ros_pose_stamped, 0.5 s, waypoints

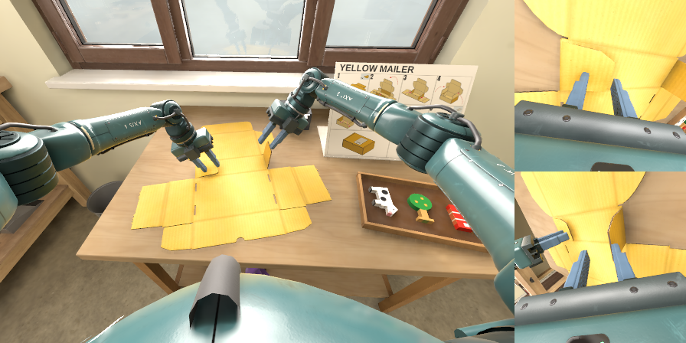R 611 -115 856, -2 57 -82, 3 -82 -57, 35. L 605 72 787, 1 -37 -93, 2 -93 37, 35. Base. Head -8 46. Camera 106 -12 1257, 69 -10 -72, -14 -99 0
right_pose: {position: {x: 0.6112, y: -0.1150, z: 0.8556}, orientation: {x: -0.955, y: -0.015, z: 0.006, w: 0.296}}
right_gripper: {position: 0.0353}
left_pose: {position: {x: 0.6046, y: 0.0715, z: 0.7872}, orientation: {x: 0.982, y: 0.013, z: 0.005, w: 0.190}}
left_gripper: {position: 0.0355}
base: {forward: 0.0000, left: 0.0000, turn_left: 0.000}
head: {pan: -0.140, tilt: 0.805}

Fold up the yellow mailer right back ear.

right_pose: {position: {x: 0.6095, y: -0.0658, z: 0.7983}, orientation: {x: -0.973, y: -0.014, z: 0.007, w: 0.231}}
right_gripper: {position: 0.0360}
left_pose: {position: {x: 0.6050, y: 0.0719, z: 0.7788}, orientation: {x: 0.981, y: 0.012, z: 0.003, w: 0.194}}
left_gripper: {position: 0.0363}
base: {forward: -0.0008, left: -0.0001, turn_left: 0.000}
